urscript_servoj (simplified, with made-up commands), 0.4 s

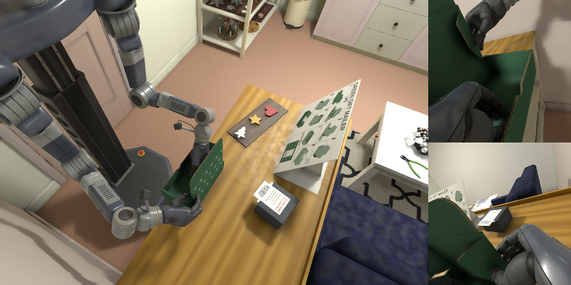R joints 2 16 14 81 59 -70 -2, 544 -103 126, 0 87 -49, 100 0 0, 11, tips 15 32 123, 21 57 124, 2 58 124, -13 58 122, -28 55 109. L joints -30 16 31 80 36 -78 -51, 456 22 17, -15 -26 -95, -61 79 -12, 10, tips 17 -37 123, 21 -63 125, 5 -60 123, -12 -62 119, -27 -67 110. Torso joints 612. Base. Camera 721 -342 933, -23 49 -84, 88 48 3
right: servoj([0.0373, 0.2878, 0.2451, 1.4083, 1.0252, -1.2267, -0.0343])
right: rq_move(226)
right: set_thumb([0.015, 0.032, 0.123])
right: set_index([0.021, 0.057, 0.124])
right: set_middle([0.002, 0.058, 0.124])
right: set_ring([-0.013, 0.058, 0.122])
right: set_little([-0.028, 0.055, 0.109])
left: servoj([-0.5232, 0.2757, 0.5365, 1.3947, 0.6287, -1.3698, -0.8943])
left: rq_move(228)
left: set_thumb([0.017, -0.037, 0.123])
left: set_index([0.021, -0.063, 0.125])
left: set_middle([0.005, -0.060, 0.123])
left: set_ring([-0.012, -0.062, 0.119])
left: set_little([-0.027, -0.067, 0.110])
set_torso([0.612])
set_base([0.000, 0.000, 0.0000])

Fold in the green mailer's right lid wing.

right: servoj([0.1331, 0.3432, 0.2537, 1.4403, 0.9449, -1.3832, -0.0753])
right: rq_move(132)
right: set_thumb([0.015, 0.017, 0.124])
right: set_index([0.020, 0.077, 0.125])
right: set_middle([0.004, 0.076, 0.124])
right: set_ring([-0.012, 0.075, 0.121])
right: set_little([-0.028, 0.076, 0.110])
left: servoj([-0.5193, 0.2745, 0.5393, 1.3559, 0.6202, -1.3644, -0.9016])
left: rq_move(209)
left: set_thumb([0.016, -0.031, 0.124])
left: set_middle([0.004, -0.064, 0.125])
left: set_ring([-0.013, -0.065, 0.121])
left: set_little([-0.028, -0.066, 0.110])
set_torso([0.611])
set_base([0.000, 0.000, -0.0003])
